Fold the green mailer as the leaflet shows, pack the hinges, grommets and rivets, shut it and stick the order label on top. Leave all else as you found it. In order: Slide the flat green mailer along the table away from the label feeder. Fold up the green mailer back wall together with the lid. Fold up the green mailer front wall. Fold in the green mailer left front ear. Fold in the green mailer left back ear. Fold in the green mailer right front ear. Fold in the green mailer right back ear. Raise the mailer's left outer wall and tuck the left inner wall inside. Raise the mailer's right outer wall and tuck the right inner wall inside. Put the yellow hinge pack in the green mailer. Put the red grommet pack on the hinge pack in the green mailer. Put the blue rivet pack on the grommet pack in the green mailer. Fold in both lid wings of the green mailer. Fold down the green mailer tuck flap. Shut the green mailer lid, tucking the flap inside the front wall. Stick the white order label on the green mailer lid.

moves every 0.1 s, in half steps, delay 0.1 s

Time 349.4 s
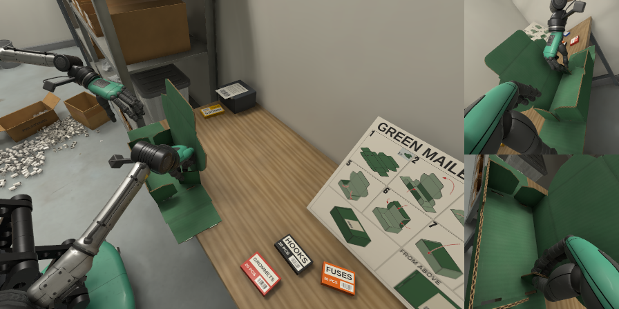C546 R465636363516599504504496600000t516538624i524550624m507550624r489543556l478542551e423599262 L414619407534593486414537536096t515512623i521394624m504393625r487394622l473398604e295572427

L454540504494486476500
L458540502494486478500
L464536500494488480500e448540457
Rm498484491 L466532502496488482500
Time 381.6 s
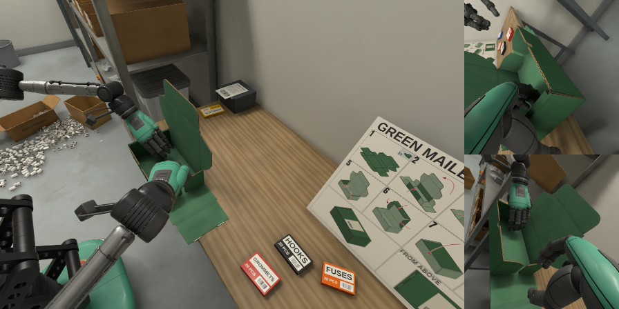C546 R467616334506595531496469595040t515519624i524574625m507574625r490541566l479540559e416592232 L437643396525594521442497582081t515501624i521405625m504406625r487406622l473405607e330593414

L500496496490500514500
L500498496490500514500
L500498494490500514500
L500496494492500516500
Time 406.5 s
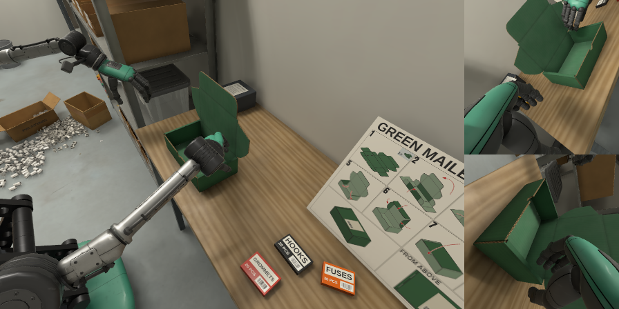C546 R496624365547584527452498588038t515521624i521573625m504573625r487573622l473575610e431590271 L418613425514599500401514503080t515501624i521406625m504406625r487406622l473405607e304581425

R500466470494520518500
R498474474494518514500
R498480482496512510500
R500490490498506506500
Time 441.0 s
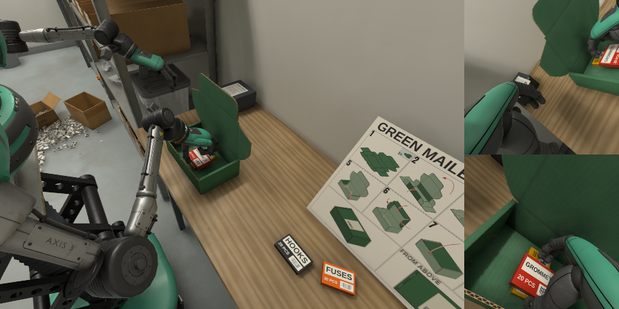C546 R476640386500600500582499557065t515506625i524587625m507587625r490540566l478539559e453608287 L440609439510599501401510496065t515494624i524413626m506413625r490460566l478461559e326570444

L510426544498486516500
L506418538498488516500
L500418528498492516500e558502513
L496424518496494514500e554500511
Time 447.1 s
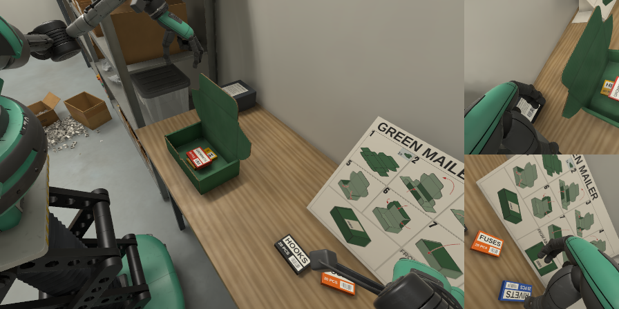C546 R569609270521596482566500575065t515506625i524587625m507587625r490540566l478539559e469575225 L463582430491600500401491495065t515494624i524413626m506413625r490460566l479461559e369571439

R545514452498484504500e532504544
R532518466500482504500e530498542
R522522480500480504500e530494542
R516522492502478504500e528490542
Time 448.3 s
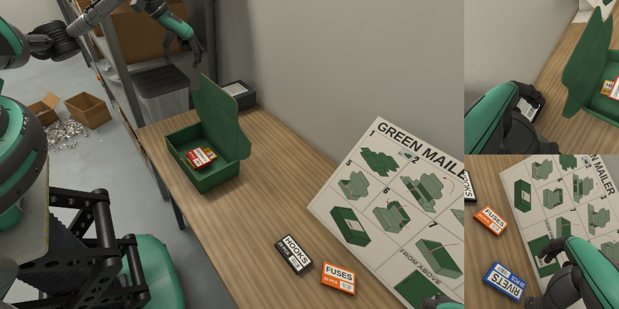C546 R582618261520598492537500593065t515506625i524587625m507587625r490540566l478539559e484572245 L463582430491600500401491495065t515494624i524413626m506413625r490460566l479461559e369571439

hold
R500504500i500501500m500501500
R500530500t500499500
R498556500
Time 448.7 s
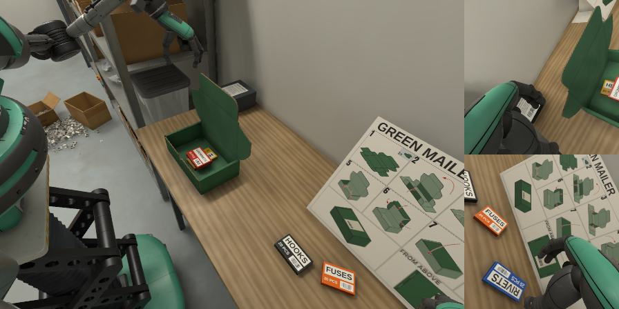C546 R582618261520598492537500593065t515506625i524587625m507587625r490540566l478539559e484572246 L463582430491600499401491495065t515494624i524413626m506413625r490460566l479461559e369571439

R500566500
R500558500
R500534500
hold
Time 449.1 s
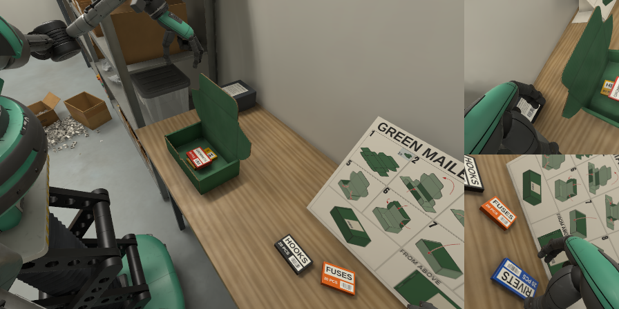C546 R582631262519598492537500593067t515506625i524587625m507587625r490540566l478539559e484574249 L463582430491600500401491495065t515494624i524413626m506413625r490460566l479461559e369571439

hold
hold
R486518500498502496500
R474534502496502494500
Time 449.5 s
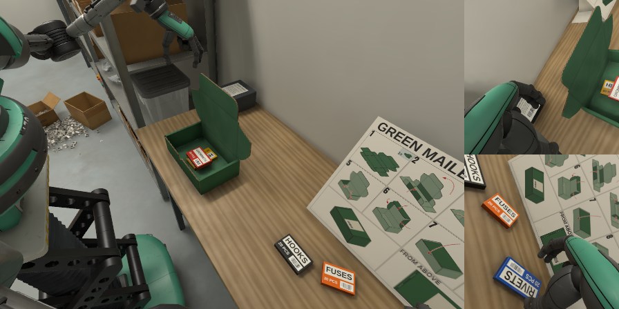C546 R581633262521597491538500593067t515506625i524587625m507587625r490540566l478539559e483576248 L463582430491600499401491495065t515494624i524413626m506413625r490460566l479461559e369571439

R474540500498500494500
R486536500500500496500
R494536500500500498500
R498534502
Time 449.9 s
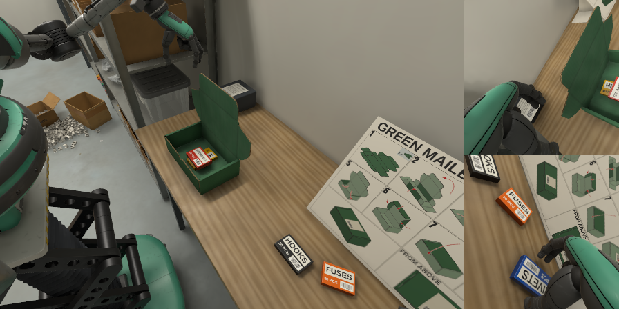C546 R578641261523597490538500592067t515506625i524587625m507587625r490540566l478539559e478583245 L463582430491600500401491495065t515494624i524413626m506413625r490460566l479461559e369571439

R500520502
R500506500
hold
Ri500501500
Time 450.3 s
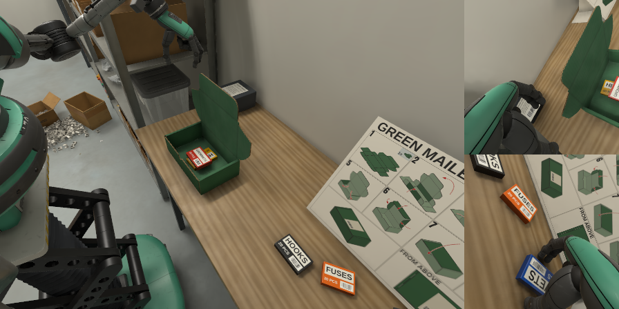C546 R578644262524597491538500593067t515506625i524587625m507587625r490540566l478539559e478583246 L463582430491600499400491495065t515494624i524413626m506413625r490460566l479461559e369571439

Rt500502500i500497500m500497500
Rt500504500i500494500m500495500
Rt500504500m500495500
R500504498t500504500i500494500m500495500
Rt500504500i500494500m500495500
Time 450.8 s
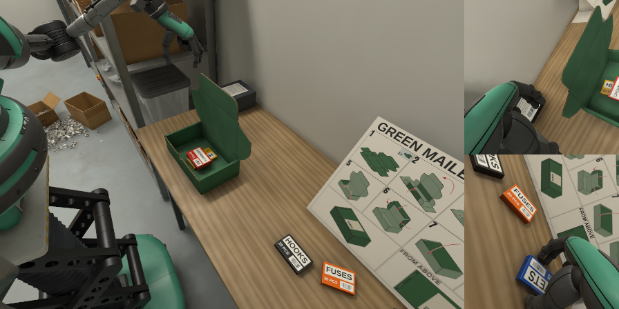C546 R578644262524597491538499593059t515510625i524585625m506582625r490540566l478539559e478583246 L463582430491600499401491495065t515494624i524413626m506413625r490460566l479461559e369571439

Rt500504500m500495500
Rt500504500i500494500m500495500
Rt500504500m500495500
Rt500504500i500495500m500495500
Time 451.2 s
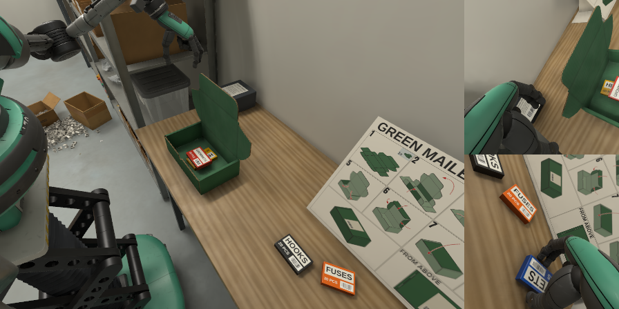C546 R578644262524597491538499593049t515514625i524581625m506576625r490540566l478539559e478583246 L463582430491600499401491495065t515494624i524413626m506413625r490460566l479461559e369571439

Rt500504500i500495500m500495500
Rt499504500m500499500
Rt499499500i500495501
Ri500495500
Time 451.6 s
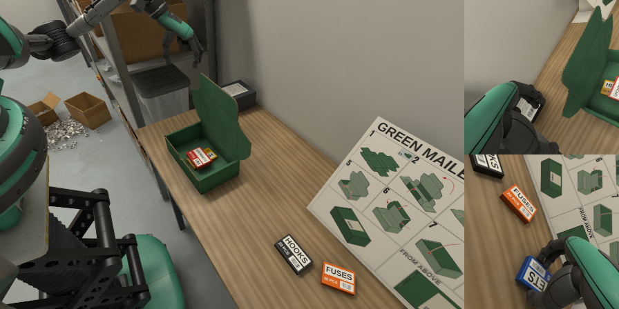C546 R578644262524597491538499593046t515516625i524580625m506574626r490540566l478539559e478583246 L463582430491600499401491495065t515494624i524413626m506413625r490460566l479461559e369571439

hold
Ri500494500
hold
Ri500495500
Ri500494500
Ri500494500
Ri500493500
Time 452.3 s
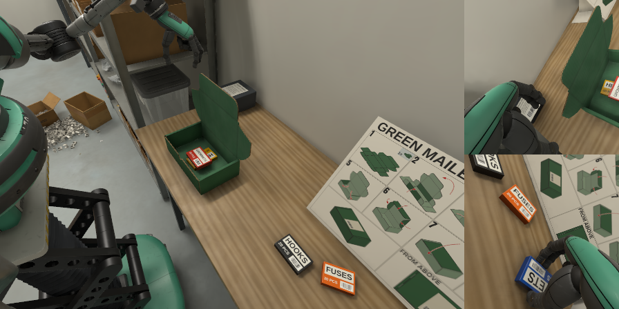C546 R578643262524597491538499593044t515514625i523574626m506574626r490540566l478539559e478583246 L463582430491600499401491495065t515494624i524413626m506413625r490460566l479461559e369571439

Ri500493500
Ri500492499
Ri500491499
Rt501506499i500495498m500498499
Rt501512499i500495499m500495499r500500498l501501498
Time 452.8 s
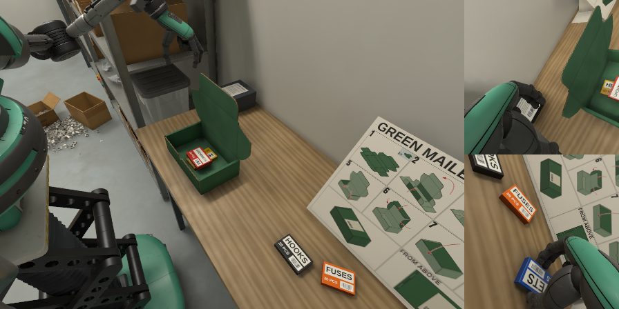C546 R578643262524597491538499593044t514513625i524570626m506574626r490540566l478539559e478583246 L463582430491600499401491495065t515494624i524413626m506413625r490460566l479461559e369571439

Rt501517497i499493498m500494498r500500497
Rt501515498l501501497
Ri499490498m499494498r500500497
Rr500500497l500500498
Rr500500497l500500498
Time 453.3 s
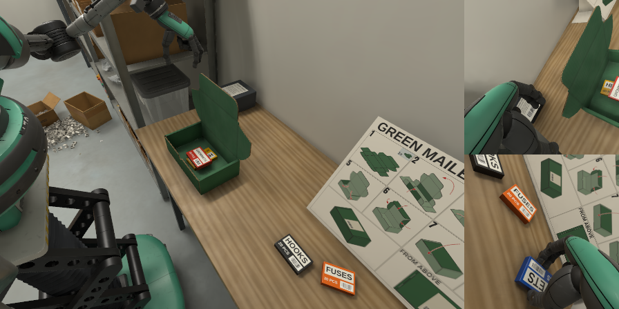C546 R578643262524597491538499593040t515516624i523571626m506572625r490540562l479540556e478583246 L463582430491600499401491495065t515494624i524413626m506413625r490460566l479461559e369571439

hold
Rm500494499r500500497l500501498
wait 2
Rr500501498l500501498
hold
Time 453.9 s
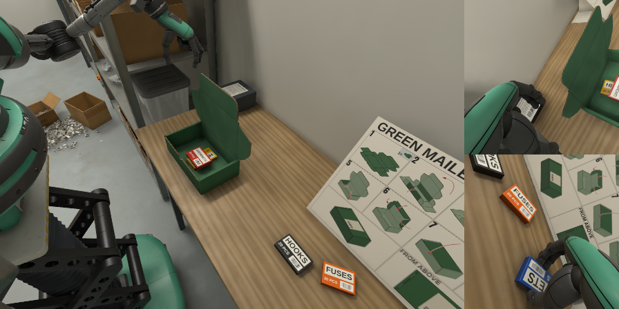C546 R578643262524597491538499593040t515516624i523571626m506572625r490541557l478541552e478583246 L463582430491600499401491495065t515494624i524413626m506413625r490460566l479461559e369571439

R500502498
R500482498m500494498r499501499l500500499
R500458498
R500432498t501510499i500493499m500496499r499501499
R498420500r500502499
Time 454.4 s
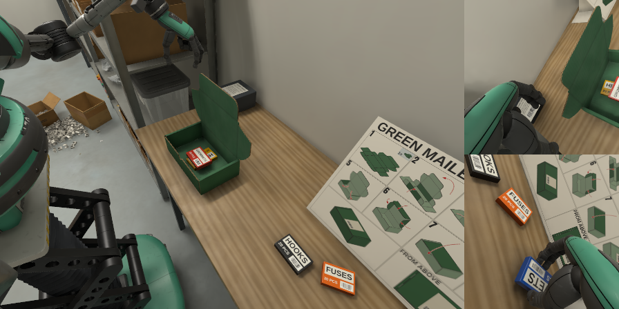C546 R578636262524597490538500593040t515516624i524571626m506572625r490542556l478542551e477583243 L464582430491600500401491495065t515494624i524413626m506413625r490460566l479461559e369571439

R498412502t501512499
R494410508500502500500t501513498i499492498m500495498
R484412522500504500500t501515498m500494498
R470418536500506500500
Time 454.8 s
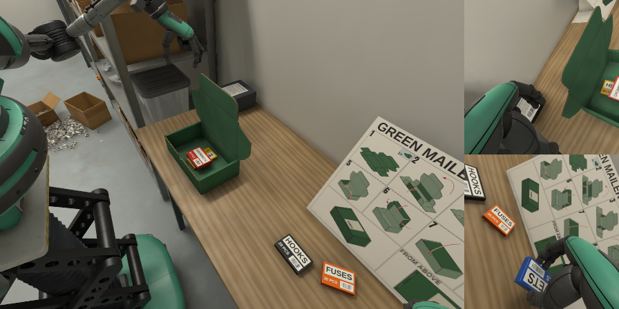C546 R576617264524597490539500592040t515516625i524570626m507571625r490543556l478542551e476580237 L463582430491600499401491495065t515494624i524413626m506413625r490460566l479461559e369571439

R455422550500508500500
R445426559502510500500
R441432565502510498500
R439436567502512500500
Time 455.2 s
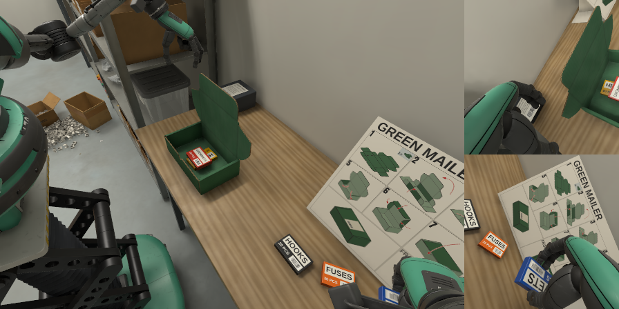C546 R567604274524597489544500590040t515516625i524570626m507571625r490543556l478542551e472580232 L463582430491600499401491495065t515494624i524413626m506413625r490460566l479461559e369571439

R437444571502512500500
R433454575502512500500
R431466577502512498500
R429476579502514500500
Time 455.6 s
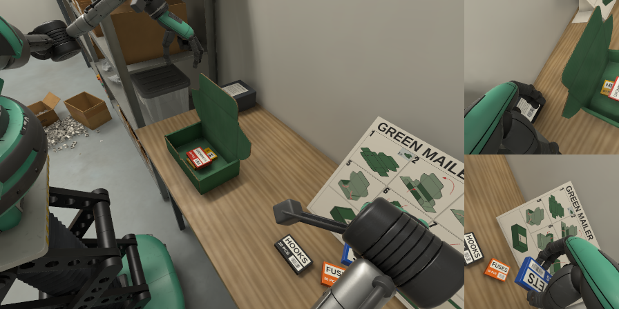C546 R552592291524596487553498585040t515516625i524570626m507571625r490543556l478542551e469580229 L463582430491600500401491495065t515494624i524413626m506413625r490460566l479461559e369571439

R427486581502514500500
R427492583502514500500
R427498581502514500500
R427500581502514498500
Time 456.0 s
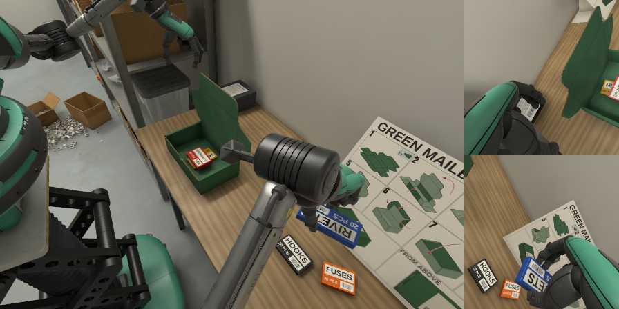C546 R536590309522596486562497579040t515516625i524570626m507571625r490543556l478542551e471584234 L463582430491600500401491495065t515494624i524413626m506413625r490460566l479461559e369571439

R425502581502514498500
R425502583502512500500
R427508581502512500500
R429516581502514500500
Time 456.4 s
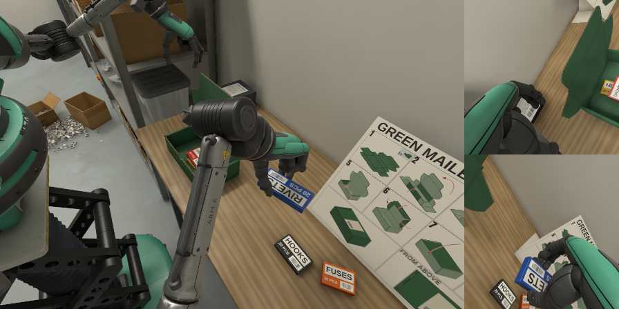C546 R522591324522596485568496573040t515516625i524570626m507571625r490543556l478542551e473588242 L463582430491600500401491495065t515494624i524413626m506413625r490460566l479461559e369571439

R429528579502514500500
R431538575502512500500
R433550569502510498500t502515497
R437558567502510498500
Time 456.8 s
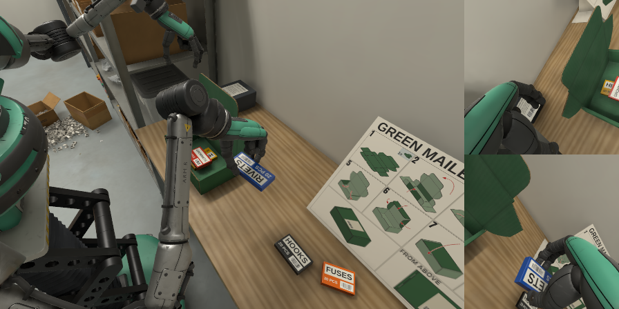C546 R506599343521596484575494565040t515516625i524570626m507571625r490543556l478542551e473595260 L463582430491600500401491495065t515494624i524413626m506413625r490460566l479461559e369571439

R443562561500510500500
R447562557500510500500
R453556550502508500500
R462548542502506500500
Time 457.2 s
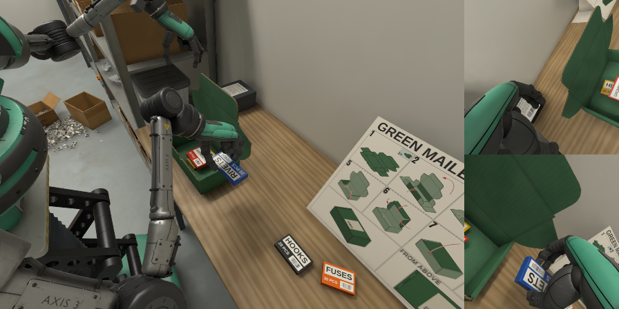C546 R495612355520596483580494560040t515516624i524571626m507571625r490543556l478542551e469602270 L463582430491600500401491495065t515494624i524413626m506413625r490460566l479461559e369571439

R470536532500506500500
R478526524500504500500
R488514512
hold
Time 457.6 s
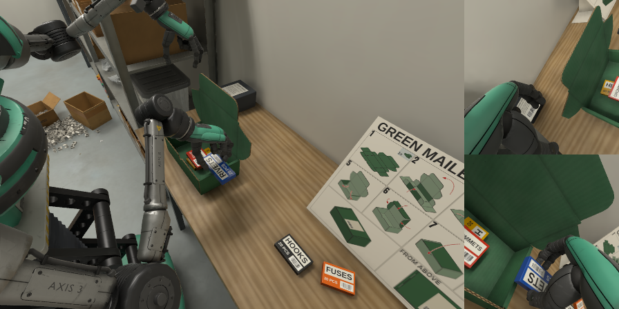C546 R490619360520596482582494557040t515516624i524571626m507571625r490543556l478542551e466604275 L463582430491600499401491495065t515494624i524413626m506413625r490460566l479461559e369571439

hold
hold
hold
R482502524
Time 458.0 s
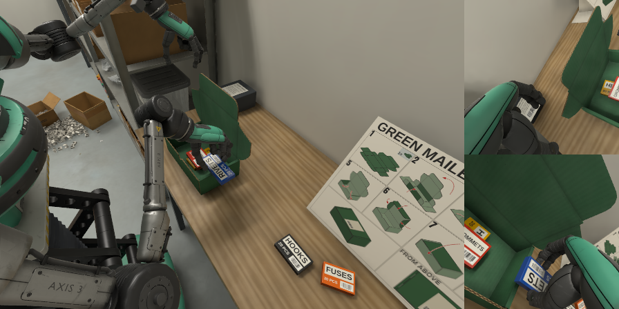C546 R490619360520596483582494558040t515516624i524571626m507571625r490543556l478542551e466604274 L463582430491600500401491495065t515494624i524413626m506413625r490460566l479461559e369571439

R463504550500502498500
R449506569e485500570
R443508577e481496576
R441508579e473494578
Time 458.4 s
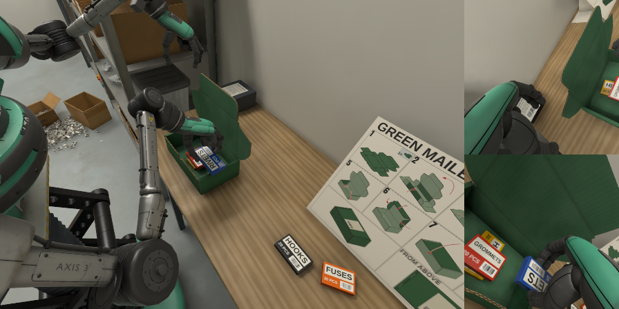C546 R481620374520596482582493557040t515516624i524571626m507571625r490543556l478542551e463604288 L463582430491600500401491495065t515494624i524413626m506413625r490460566l479461559e369571439

R443510577e469494576
R459522566500500504500e471494560
R475538550498500506500e486490540
R494544530498500506500e506484520
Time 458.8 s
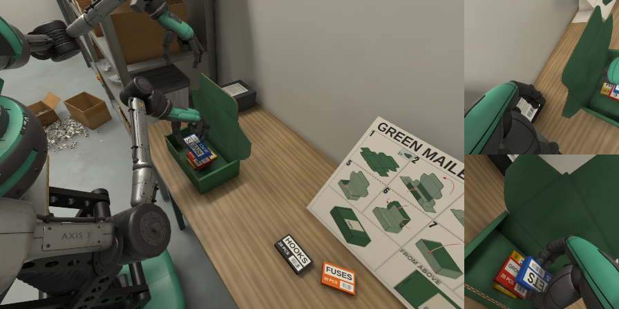C546 R473624387519596481582495557040t515516624i524571626m507571625r490543556l478542551e458603299 L463582430491600500401491495065t515494624i524413626m506413625r490460566l479461559e369571439

R506542512498500506500e518484506
R508534504498500504500e516490498
R504526500498498502500e510494498
R500524500498500502500t501512499i498492499e504498496
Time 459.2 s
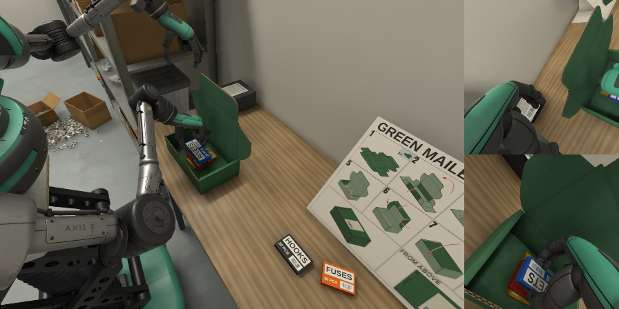C546 R473632390516597479582499557040t515516624i524571626m507571625r490543556l478542551e460600302 L463582430491600500401491495065t515494624i524413626m506413625r490460566l479461559e369571439

R500522500500500502500t501510499i499493499m500496498
R500512500t501511499i499493499
Rt501513498m500495498
Rt501515498i499492498
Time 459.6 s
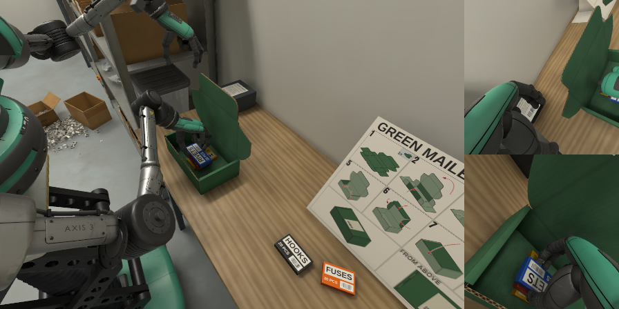C546 R473636390515597479582500557040t515516624i524570626m507571624r490543556l478542551e460600301 L463582430491600499401491495065t515494624i524413626m506413625r490460566l479461559e369571439

Rm500494498
R500500500t501511499i499494499m500496499
Rt500504500i500498500m500499500
Rt500499500i500501500m500501500
Rt500499500i500502500m500501500
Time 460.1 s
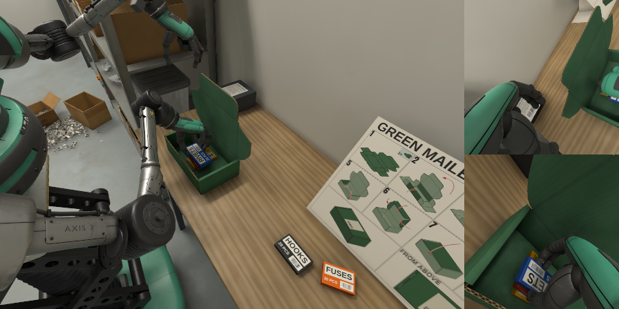C546 R473636390515597479582500557042t515515625i524571626m507572625r490543556l478542551e460600301 L463582430491600499401491495065t515494624i524413626m506413625r490460566l479461559e369571439

Rt500498500i500502500m500502500
Rt500498500i500503500m500503500
Rt500495500i500507500m500506500r500499501l500499501
Ri500510499m500507500r500499502
Rt500499500i500507500r500498506l501498505
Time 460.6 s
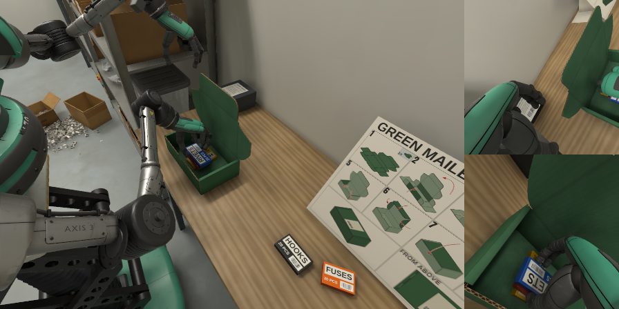C546 R473636390515597479582500557052t515511625i524577626m507577625r490543556l478541551e460600301 L463582430491600499401491495065t515494624i524413626m506413625r490460566l479461559e369571439

Rt500502500i500503500m499503501r500499504l501499504
Rm499502500r500499507
R500498500r500499505l501499503
hold
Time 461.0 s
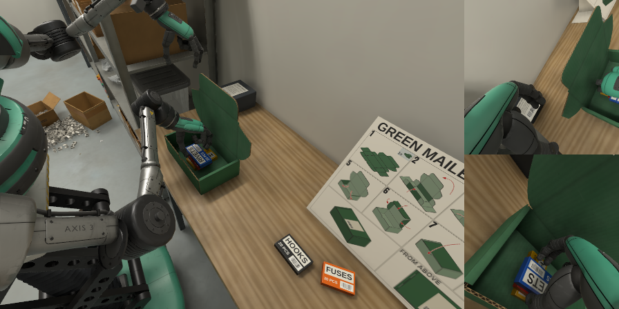C546 R473636390515597479582500557056t515511625i524582626m506582625r490541563l479540555e460600301 L463582430491600499401491495065t515494624i524413626m506413625r490460566l479461559e369571439

Rr500500502l500499503
Rr500500501
hold
Rl500501501
R500494498t500503500i500498500m500498501
R496466496502500496500t500505500i500496500m500495501
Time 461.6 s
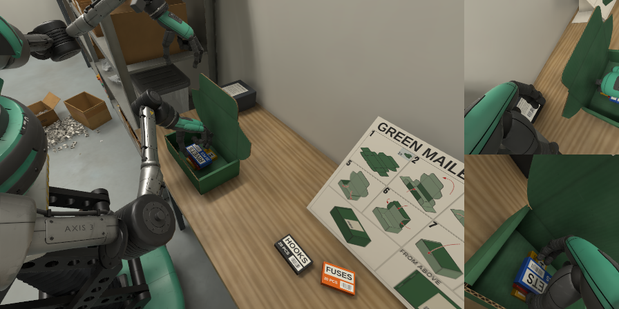C546 R473636390515597479582500557055t515512625i524582626m506582625r490540566l478539559e460600301 L463582430491600499401491495065t515494624i524413626m506413625r490460566l479461559e369571439

R496438490506500494500i500495500m500495500
R504428474510500494500t500504500i500495500m500494500
R520436454512502498500t500501500i500499500m500499500
R541454430516506504500t500505499i500497499m500497499r500500499l501500499
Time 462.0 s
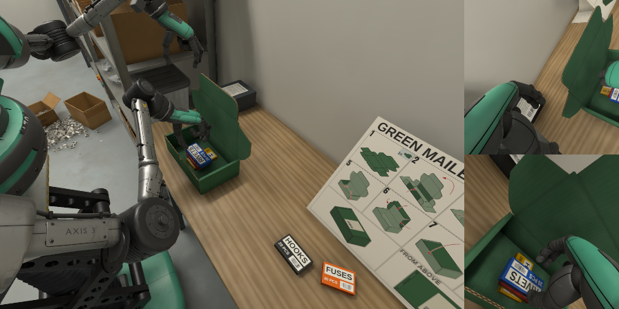C546 R474622384518597485582493556044t515517625i524576626m506576626r490540566l478539560e464600296 L463582430491600499400491495065t515494624i524413626m506413625r490460566l479461559e369571439

R555470415518506508500t500501500i500498500m500499500r499500500l501500500e533510400
R561478407520506510500t500502500i500497500m500498500r499500500e527506386
R561480409520506510500t500506499i499496499m500496499r500500499l500500499e517502384
R559480411520506510500t500501500i500500499m501500500r501500500l500500501e507496386
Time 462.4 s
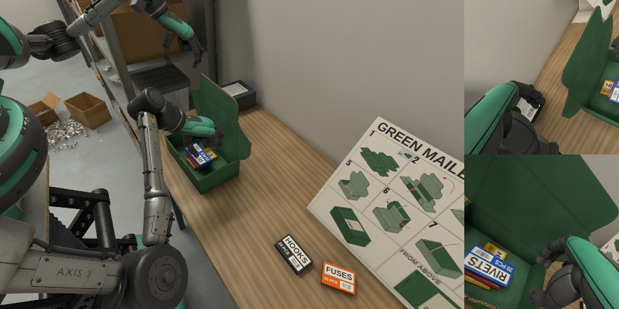C546 R486617366511599500585491551038t515520624i524573625m506573625r490540566l479539559e469601273 L463582430491600499401491495065t515494624i524413626m506413625r490460566l479461559e369571439

R555482417518506508500i500501500m500501500e501490394
R545484430514506508500r500500501l500500501e497486412
R535488446510504506500
R520492470506502504500t500499500
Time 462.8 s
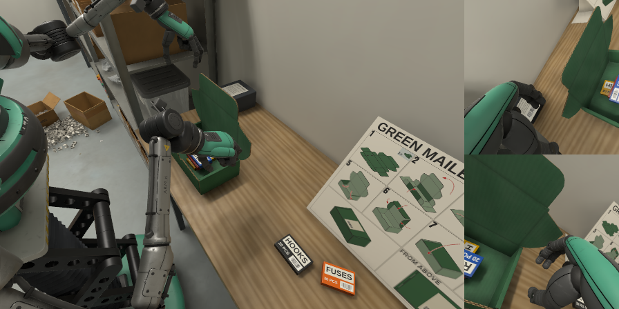C546 R495614353506599510587490547039t515520624i524574625m506574625r490540566l479539560e469599257 L463582430491600499401491495065t515494624i524413626m506413625r490460566l479461559e369571439

hold
hold
hold
R500500500
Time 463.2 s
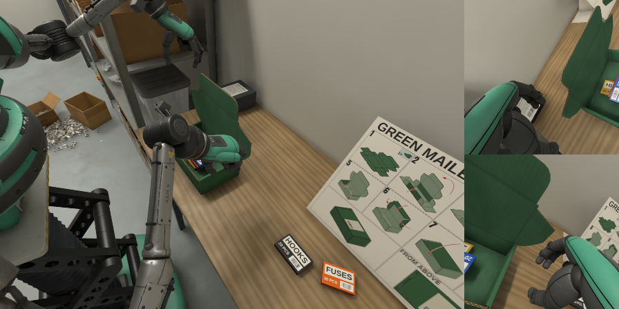C546 R496613350505599512588490547040t515520624i524574625m506574625r490540566l479539560e468598252 L463582430491600499401491495065t515494624i524413626m506413625r490460566l479461559e369571439

R502500498 L502498498
R504500496 L506498496 B499502500
R508500494 L508500496 B497503501
R510500494 L510500496 B496505501
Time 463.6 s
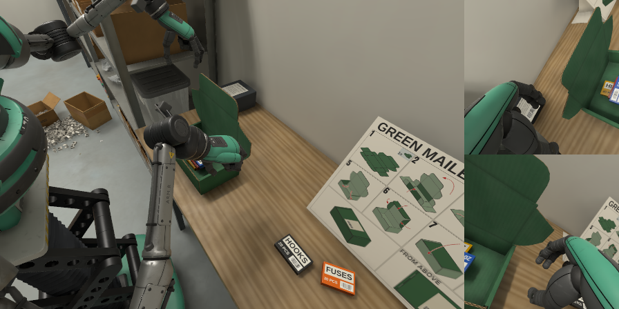C546 R497613350505599511588490547040t515520624i524574625m506574625r490540566l479539560e468598252 L464582430491600500401491495065t515494624i524413626m506413625r490460566l479461559e370571439

R512498492500502498500 L512500494 B496506502
R514498490 L516500490 B495507502
R518500490 L522500488500502500500 B494508502
R522500486 L524498486 B494509502
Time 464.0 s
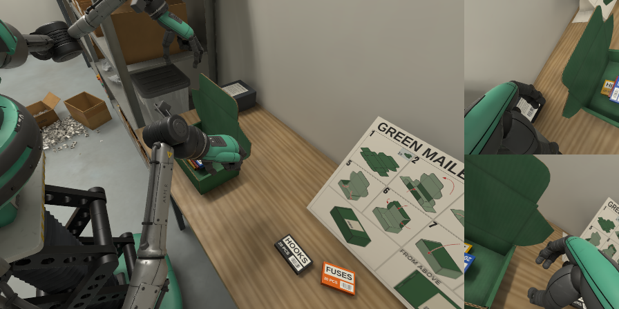C546 R497613350505599512588490546040t515520624i524574625m506574625r490540566l479539560e466597252 L463582430491600499401491495065t515494624i524413626m506413625r490460566l479461559e370572439

R524500484 L526498486 B493510502
R524500484500502500500 L528500486 B492511503
R526500482 L530500484 B491512503
R528498482 L530500484500502500500 B491512503
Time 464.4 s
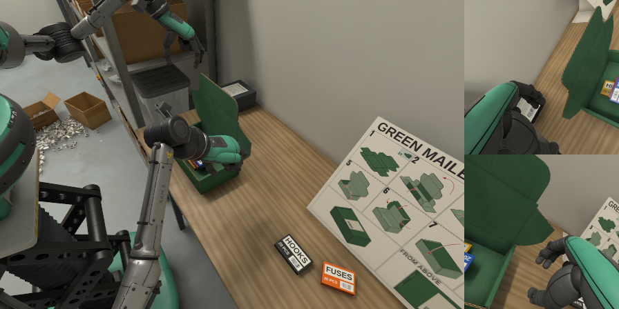C546 R497613350505599512588490546040t515520624i524574625m506574625r490540566l479539560e462596252 L464582430491600499401491495065t515494624i524413626m506413625r490460566l479461559e371573440

R528498482 L532500482 B491512503
R530500480500502500500 L534500482 B490513503
R532500480 L536498482 B490514503
R530500480 L534498482500502498500 B490514503
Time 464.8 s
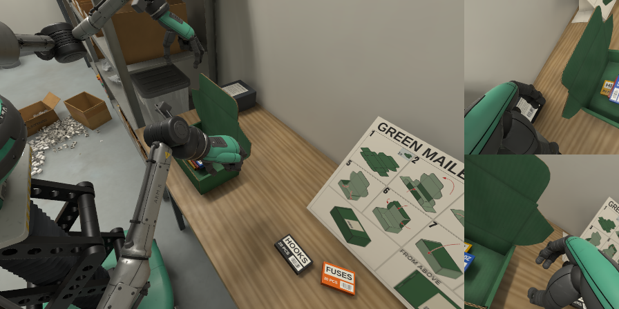C546 R497613350505599511588490546040t515520624i524574625m506574625r490540566l479539560e455593252 L464582430491600499401491495065t515494624i524413626m506413625r490460566l479461559e372573442

R530498480500502500500 L534498482 B490514504
R532500480 L536502482 B490513504
R532500480 L534500482 B490513503
R530500480 L534500482500502500500 B491513503
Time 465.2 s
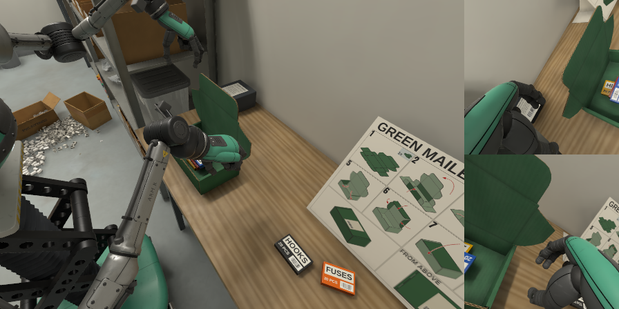C546 R497613350505599511588490547040t515520624i524574625m506574625r490540566l479539560e451592253 L464582430491600499401491495065t515494624i524413626m506413625r490460566l479461559e371573442

R528500482500502500500 L532498482 B491513503
R526498484 L530498484 B491512503
R526500484 L528500486 B492511503
R524500484 L526498486 B493510503
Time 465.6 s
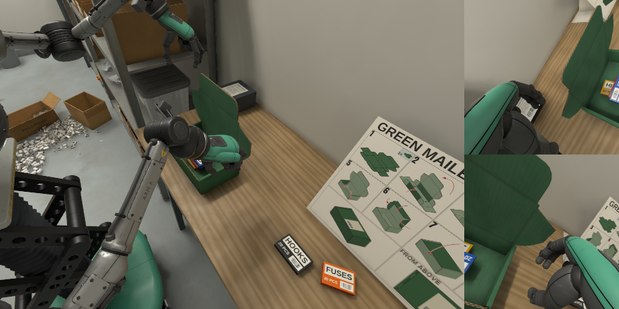C546 R497613350505599511588490546040t515520624i524574625m506574625r490540566l479539560e446590254 L463582430491600499401491495065t515494624i524413626m506413625r490460566l479461559e371573442

R522500486 L524500486502502500500 B493509502
R520500488500502500500 L522500488 B494508502
R516498488 L518500490 B495507502
R514500490 L514500492 B496506502
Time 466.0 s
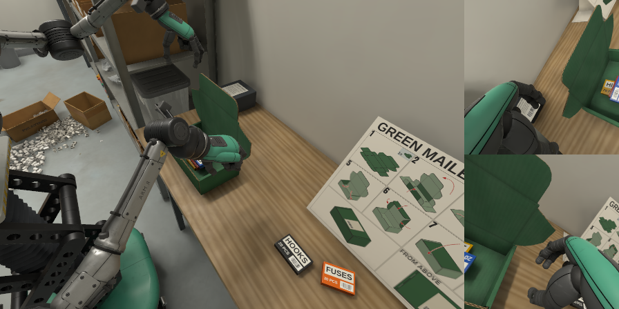C546 R497613350505599512588490546040t515520624i524574625m506574625r490540566l479539560e442589255 L463582430491600500401491495065t515494624i524413626m506413625r490460566l479461559e370572442

R510502494 L512500494 B496505501
R508500496 L510498496 B497504501
R504498496 L506500496
R502498498
